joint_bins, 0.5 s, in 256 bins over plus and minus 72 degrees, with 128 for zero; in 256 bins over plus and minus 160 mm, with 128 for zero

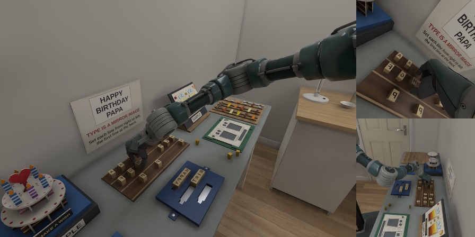R joints 60 39 -85 89 29 -65 80, 611 -147 829, 0 0 -100, 97 -26 0, 15, tips 15 26 125, 15 68 125, 6 43 75, -10 40 66, -22 39 60. Torso joints 750. Base. Camera 344 265 1284, 24 -84 -49, -96 -28 1

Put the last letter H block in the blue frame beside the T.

128 128 128 128 128 128 128 0 128 135 127 129 121 127 128 128 127 128 128 127 129 129 127 128 128 128 128
